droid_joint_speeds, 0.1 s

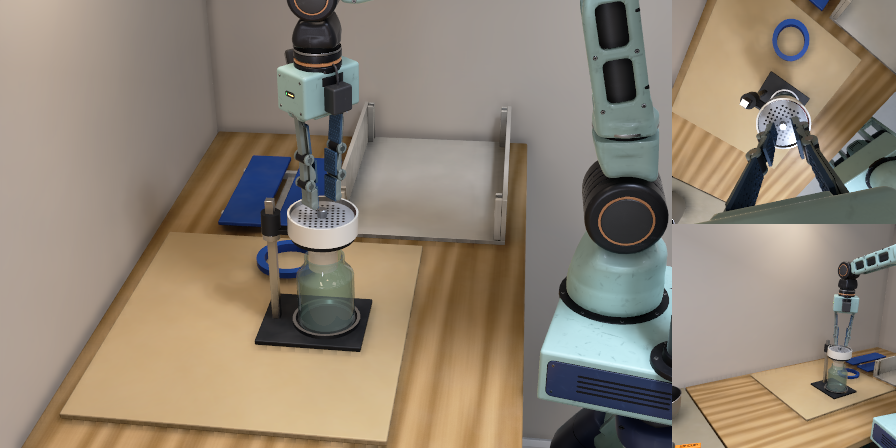R joints -12 5 0 103 1 72 41, 429 87 235, 1 1 -100, -48 -88 -1, 28. Torso joints 318. Camera -86 1321 913, 33 -81 -48, -93 -36 -3

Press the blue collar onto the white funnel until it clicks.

[0.23, 0.22, -0.16, -0.43, 0.02, 0.22, -0.39, 0.51, 0.000]
